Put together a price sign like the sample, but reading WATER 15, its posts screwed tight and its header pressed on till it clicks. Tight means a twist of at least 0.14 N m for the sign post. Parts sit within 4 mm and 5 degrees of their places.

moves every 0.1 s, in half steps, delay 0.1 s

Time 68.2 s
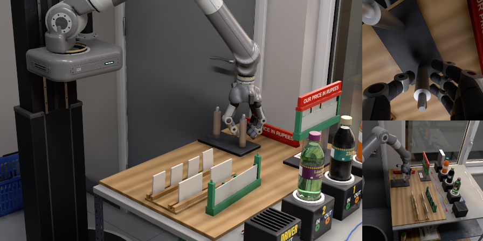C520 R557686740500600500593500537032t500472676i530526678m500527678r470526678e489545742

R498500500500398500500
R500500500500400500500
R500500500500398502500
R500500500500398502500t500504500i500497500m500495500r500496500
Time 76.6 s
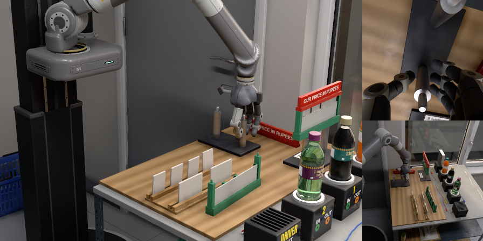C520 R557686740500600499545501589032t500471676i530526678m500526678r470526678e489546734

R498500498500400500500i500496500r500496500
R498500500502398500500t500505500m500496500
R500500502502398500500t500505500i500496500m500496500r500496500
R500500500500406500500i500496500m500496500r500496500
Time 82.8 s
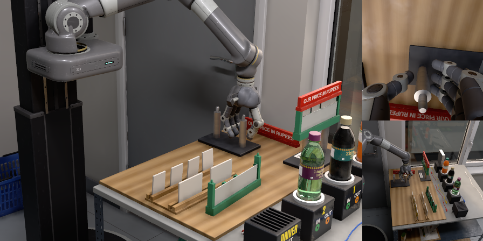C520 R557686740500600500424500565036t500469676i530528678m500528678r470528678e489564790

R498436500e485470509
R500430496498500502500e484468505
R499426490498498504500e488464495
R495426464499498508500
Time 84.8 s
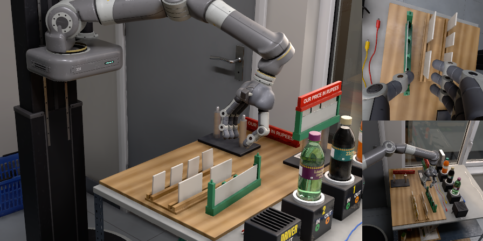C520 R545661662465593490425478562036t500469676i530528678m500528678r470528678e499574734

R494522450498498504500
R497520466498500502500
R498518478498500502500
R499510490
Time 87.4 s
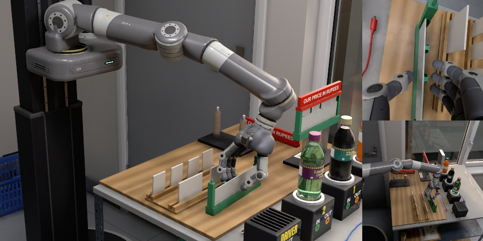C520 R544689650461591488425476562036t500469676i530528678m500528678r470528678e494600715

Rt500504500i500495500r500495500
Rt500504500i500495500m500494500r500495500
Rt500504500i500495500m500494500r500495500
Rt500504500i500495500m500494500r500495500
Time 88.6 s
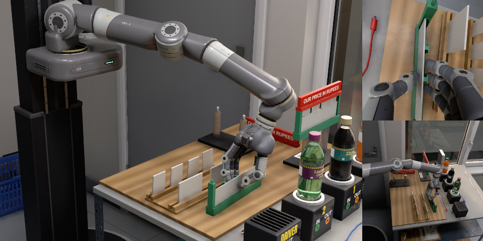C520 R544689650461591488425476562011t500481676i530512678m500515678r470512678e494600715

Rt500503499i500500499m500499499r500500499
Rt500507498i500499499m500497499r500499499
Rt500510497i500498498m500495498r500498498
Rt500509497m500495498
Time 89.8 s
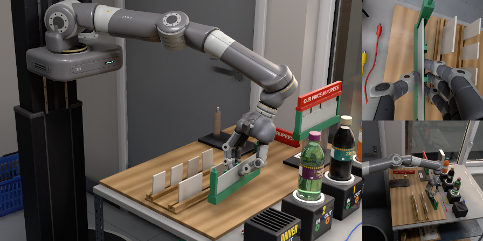C520 R544678650461591488425476562008t500484675i530508677m500514678r470506677e496592718

hold
hold
hold
hold
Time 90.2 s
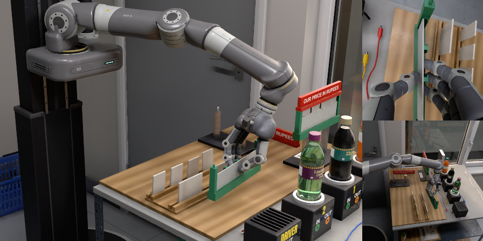C520 R544676650461591488425476562007t500484675i530508677m500514678r470506676e496591719

R500478504502494500500
R501458510502488498500
R500442526504482496500
R498438544504478496500
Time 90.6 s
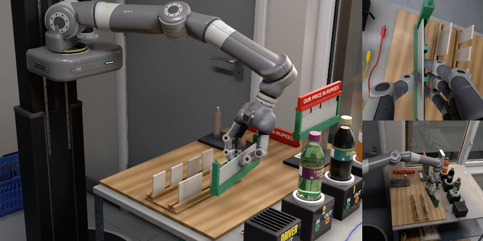C520 R544671651463592486421476556008t500484675i530508677m500514678r470506676e497586722

R500440564504472496500e507416598
R499446580504468496500
R500452588504466496500
R498460593504464496500
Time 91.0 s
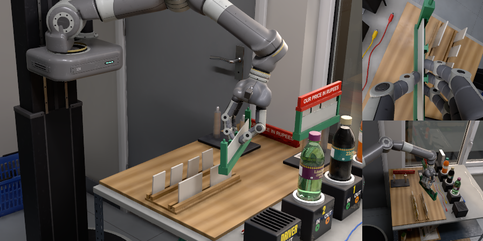C520 R544658666471594482409479536007t500484675i530508677m500514678r470506676e498566743

R498466595504462496500
R501470596502460496500
R501474596500460498500
R499478597500460498500
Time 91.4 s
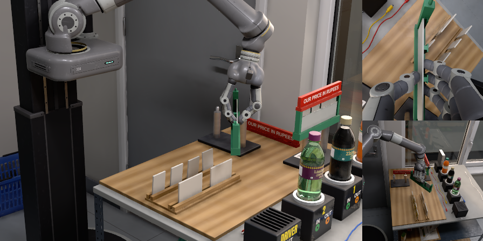C520 R544651687481595476402482507007t500484675i530508677m500514678r470506676e491549764

R499482597500460498500
R499484599498460498500
R501486598496460500500
R501488598496462500500
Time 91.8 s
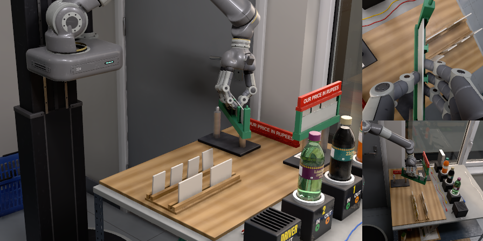C520 R544648709492595470404484476007t500484675i530508677m500514678r470506676e481537779

R499492599496462500500
R499494599494464501500
R499498597492466501500
R500500592494468501500
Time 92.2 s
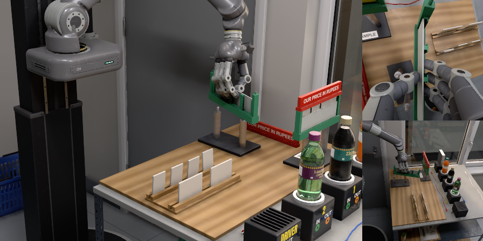C520 R545646731501594465415482450007t500484675i530508677m500514678r470506676e469531792

R499504582494474501500
R500508570494478501500t500507498m500492497
R501516554496482500500
R499522538498488500500
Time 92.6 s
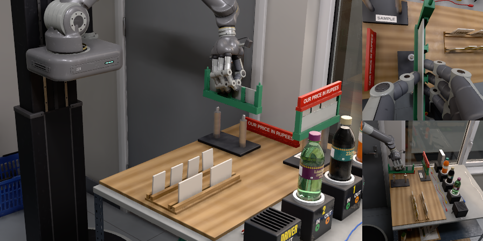C520 R545648749508592461427479435007t500483675i530508677m500514678r470506676e461530802

R498524518
R498522504500498500500
R500514500
hold
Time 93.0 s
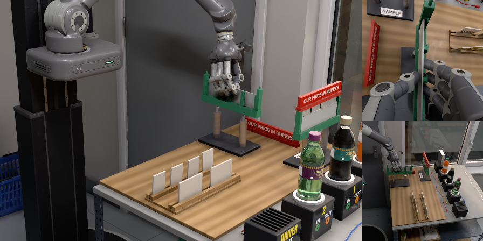C520 R545653752510592461430478432007t500483675i530508677m500514678r470506676e461533805

hold
hold
R498498498502500496500
R496500498503498492500
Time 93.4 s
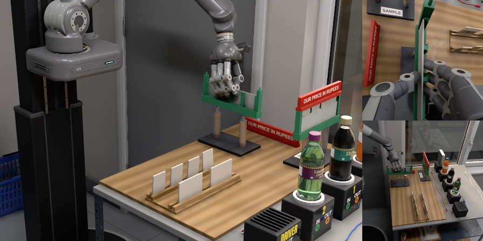C520 R545654752510592461430479432007t500483675i530508677m500514678r470506676e461533805

R496506500
R498512500
R502520500
R500522500
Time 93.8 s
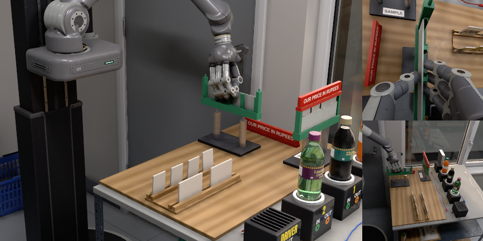C520 R544656752513592462430482431007t500483675i530508677m500514678r470506676e461532805

R498518498
R498514500
hold
R500500500
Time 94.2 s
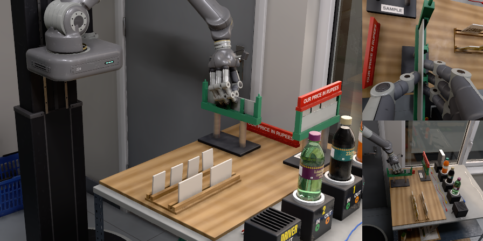C520 R544660752513592462430482431007t500483675i530508677m500514678r470506676e463535805

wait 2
R500500500i500499500
Rt500497502i500506502m500503502r500510505
Rt500470509i500554508m500529507r500551510
Rt500449508i500596494m500549506r500594496
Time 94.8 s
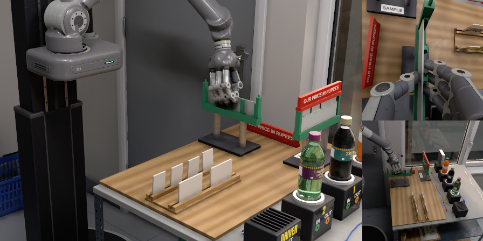C520 R544660752513592462430482431008t500483676i530509677m500515678r470507677e463535805

Rt500433499i500599481m500560501r500594483
Rt500450495i500563477m500542496r500571472
Rt500468492i500527484m500532492
Rt500484495i500511492r500517487
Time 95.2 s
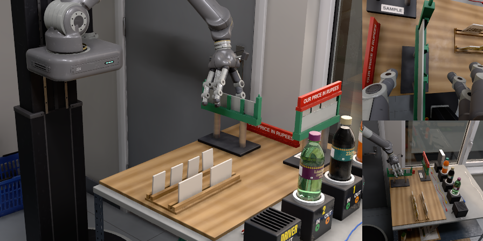C520 R544660752513592462430482431126t500424682i530610669m500573684r470607670e463535805

Rt500490496i500509492r500508494
R500496500t500499498m500499499
R498478500t500510499i500504496m500488500
R498458500
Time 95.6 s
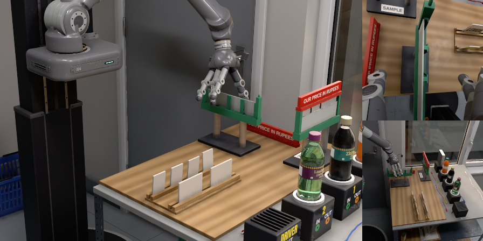C520 R544660752513592462430482431152t500409677i530620661m500589678r470625657e463535805

R500444500t500510499m500489500
R499438494500498502500t500508499m500489500
R494432478499490508500t500507499m500489499
R486432455497480512500t500506500m500489500
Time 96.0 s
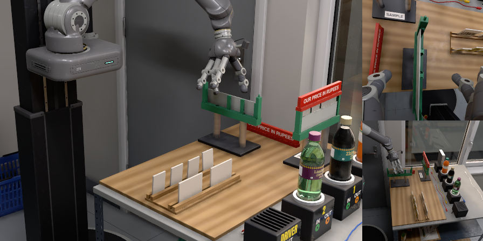C520 R544648752513592463431482430128t500422676i530620661m500573678r470625657e458529804

R478452430497474516500t500507500m500489500
R472476412496474518500t500508500m500488500
R474494406496472520500t500508500m500488500
R472504406498470520500t500509500m500488500
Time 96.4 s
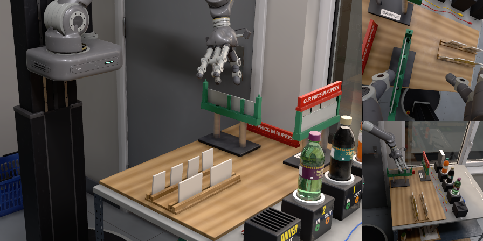C520 R540638737510592463447473420106t500430676i530620661m500559678r470625657e456520793

R469510404498470520500t500509500m500488500
R470514406498468522500t500509500m500488500
R472518408498468522500t500509500m500488500
R472520408498468522500t500510500m500488500
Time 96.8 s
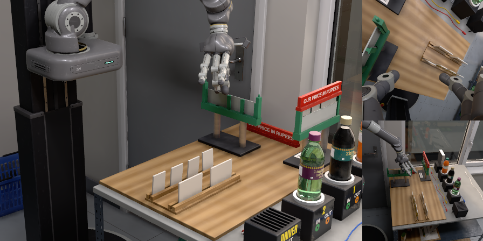C520 R533640716503593463473465410082t500439676i530620661m500545678r470625657e461517780

R470522408500466522500t500510500m500488500
R472526408500466522500t500510500m500488500
R472528408500466522500t500511500m500488500
R472530410502466522500t500512500m500495500
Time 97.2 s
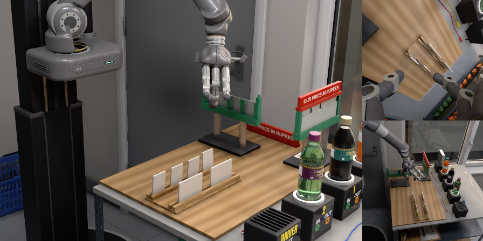C520 R526645696497592462504462407058t500449676i530620661m500531678r470625657e467518766

R472530410502468522500t500512500m500494500
R472530410502468522500t500513500m500497500
R472534412502468520500t500513500
R472534412504470520500t500513500
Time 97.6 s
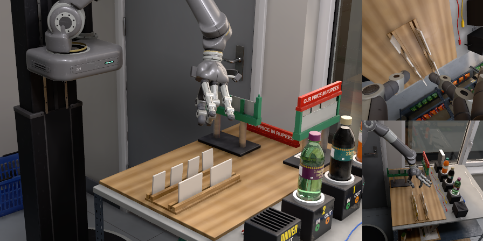C520 R520652675490592462534467412037t500462676i530620661m500523678r470625657e473522752

R472536416504472518500t500502499i500504496m500496499r500499501
R475536418504472518500t500504498i500502498m500491497r500496503
R477534428503476516500t500502499i500505496m500499499r500499500
R480532438503480512500t500507499i500504497m500496499r500499501
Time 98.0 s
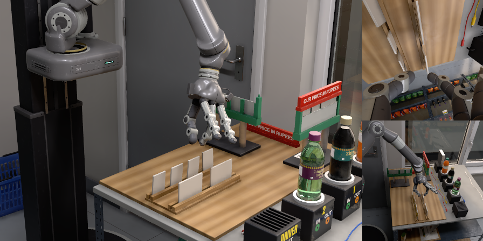C520 R514660656485591462558477422024t500471676i530619662m500519677r470624658e478529737

R483528449501484510500t500509498i500500499m500493497r500494505
R486524459501488508500t500510497i500494505m500489496
R492522473502490504500t500498501i500503497m500505502r500502498
R494520482500494504500t500497502m500510504
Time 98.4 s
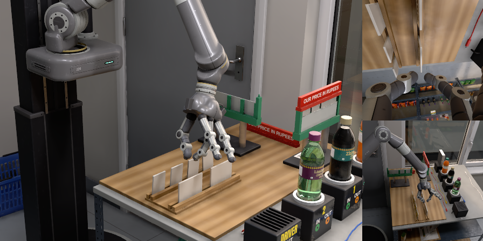C520 R510667644481591462569485430008t500479674i530619662m500511674r470618662e480535727

R497510490i500505495m500511504
R500502498500498500500i500505496
R498500500i500503497
hold
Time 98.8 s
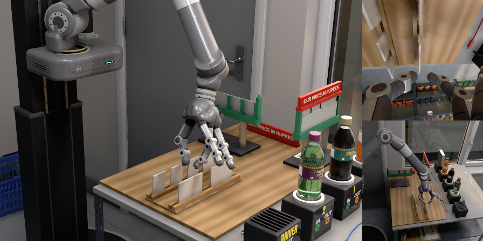C520 R509670642481590462572486432021t500477676i530620661m500521678r470624658e481537724

R500502500i500505496
R500512502i500503497
R498526502
R498538500i500505496
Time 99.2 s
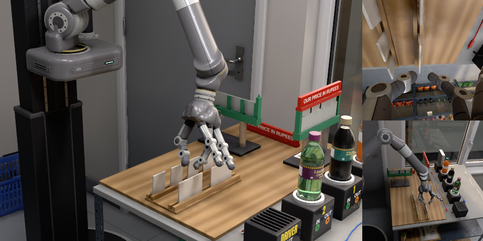C520 R509671642481590462572486432021t500476676i530621660m500521678r470624657e481538724

R500542500i500503497
R500540502
R500532500i500505496
R500524500i500503497
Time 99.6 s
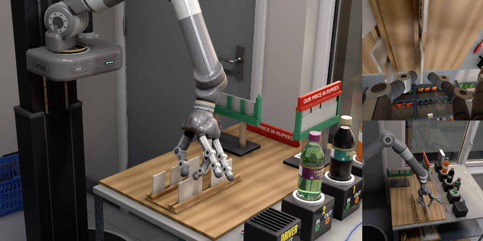C520 R509680642481590462572486432021t500476676i530620661m500521678r470624657e484544723

R500518500
Ri500505496
R500502500i500503497
hold
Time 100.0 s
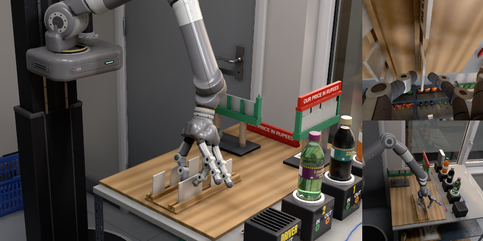C520 R509684642481590462572486432021t500476676i530619662m500521678r470624657e486547722

Rt500505500i500504496m500495500
hold
Rt500505500m500495500
Rt500505500m500495500
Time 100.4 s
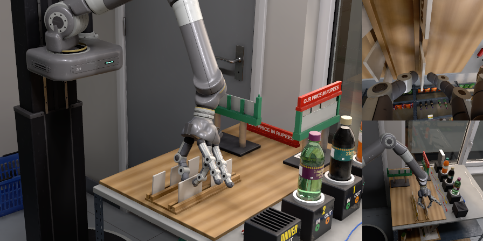C520 R509684642481590462572486432016t500479676i530619662m500518678r470624657e486547722

Rt500505500m500495500
Rt500505500m500495500
Rt500505500m500494500
Rt500505500m500494500
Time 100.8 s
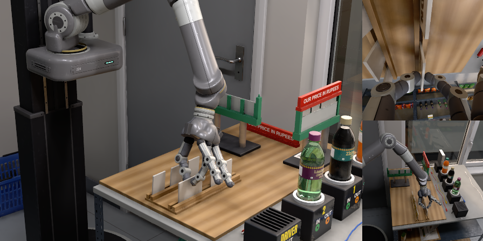C520 R509684642481590462572486432005t500485676i530620661m500513678r470624657e486547722

Rt500501500m500498499
Rt500503498i500503498m500494496r500497503
Rt500504498i500498501m500492496r500493506
Rt500506498i500495504m500491497
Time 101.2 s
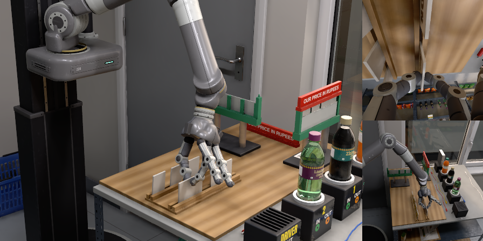C520 R509684642481590462572486432002t500486676i530620661m500511678r470624657e486547722

R500492500i500492506r500492506
R500478500i500492506r500492506
R500466500i500492506r500492506
R498460500i500493505r500492505
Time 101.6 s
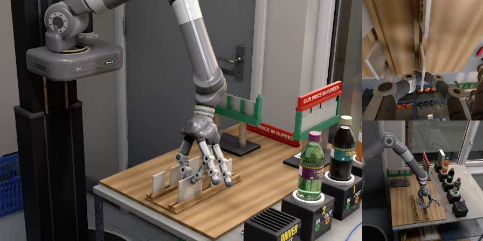C520 R509682642481590462572486432001t500487676i530614666m500510679r470615665e485545723

R500462500r500493504
R500470500i500498501r500495503
R500480500r500494503
hold
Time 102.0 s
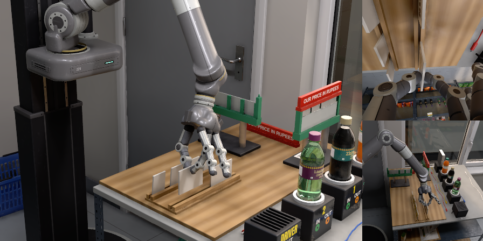C520 R509674642482590462572486432001t500487676i530607671m500510679r470606671e482539724

R500498500i500498501r500495502
hold
Ri500497502
hold
R500496500
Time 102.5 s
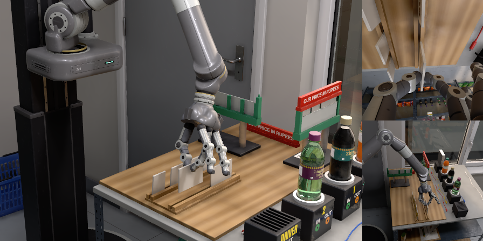C520 R509673642481590462572486432001t500487676i530605672m500510679r470600674e482539724

R500478504502496500500
R501458512504490500500
R504444528504484500500
R508440543506480501500
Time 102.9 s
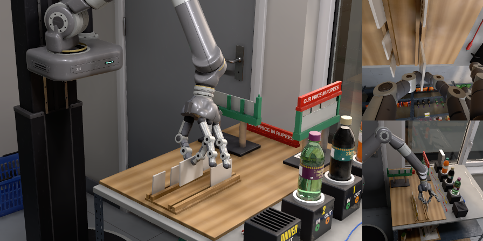C520 R509666644484591462576487436001t500487676i530604672m500510679r470600674e479535725

R514440561508474501500
R515440573508470501500
R515446581508468501500
R518452587506468501500
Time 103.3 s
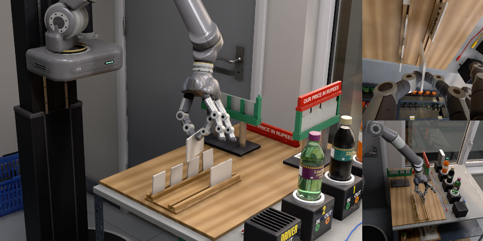C520 R513653658491593465588490453001t500487676i530604672m500510679r470600674e469521731

R520458589506466499500
R520460591506464499500
R518464591506464499500
R518468591506464499500
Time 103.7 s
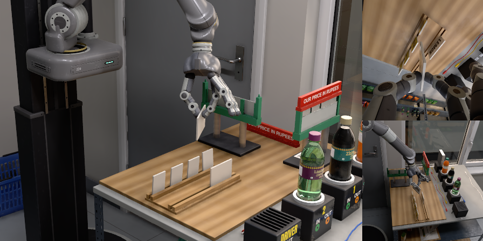C520 R517644676500594467596491475001t500487676i530604672m500510679r470600674e458511739

R520470593504462500500
R521470595504462500500
R519472595502462498500
R521474595500464498500
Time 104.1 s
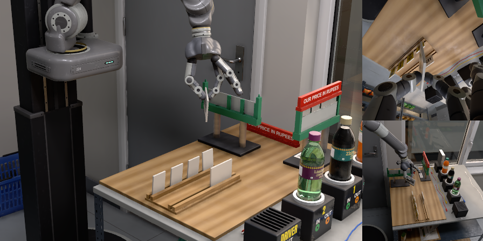C520 R522636700511595471599490508001t500487676i530604672m500510679r470600674e447504744

R521476595500464498500
R521478595500464496500
R519480595500464496500
R519480597498464496500
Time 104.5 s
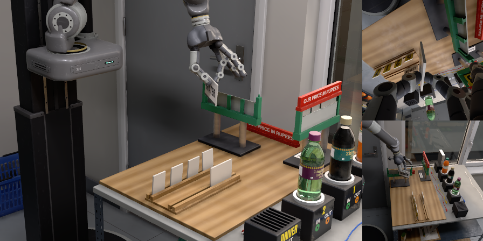C520 R527631721522594475593488535001t500487676i530604672m500510679r470600674e440500749

R521484597496466496500
R523486596496468496500
R521488595496470496500
R518492591495472494500
